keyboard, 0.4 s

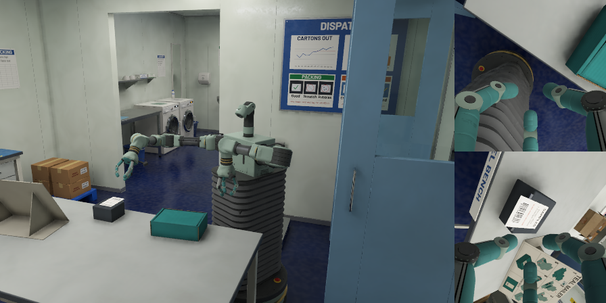R -575 633 1782, -24 71 -66, -24 -71 -67, 36, tips 0 -26 146, 22 13 147, -23 13 147. L 4 638 1578, 0 100 0, -70 0 -71, 36, tips 0 26 146, 22 -13 146, -22 -13 146. Base. Camera 1619, 0 26 97, 100 -1 0

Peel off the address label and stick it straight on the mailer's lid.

R> f27 s3 k6 j2
